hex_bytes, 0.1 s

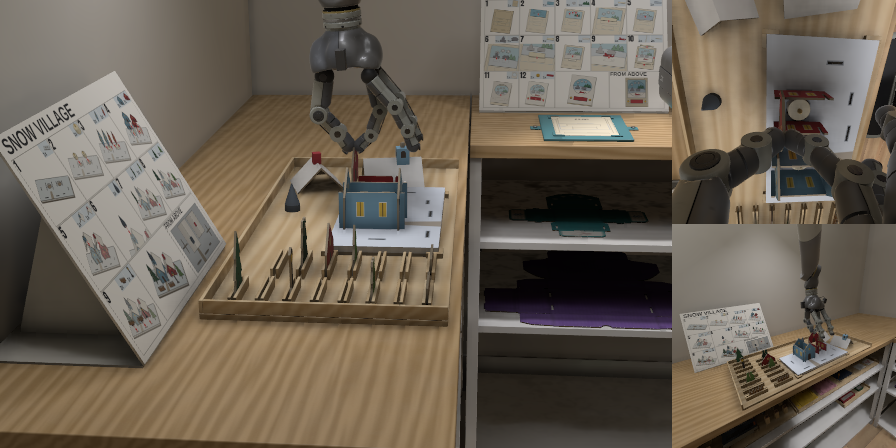R 20 402 1683, 8 100 -1, 99 -8 -13, 0, tips 0 -11 175, 30 96 176, 0 8 178, -30 95 176. Base. Camera 531, -1 31 95, 100 2 0

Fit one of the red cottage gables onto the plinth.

80180182D800800800FFF800800800800800800800800800800800800800800800
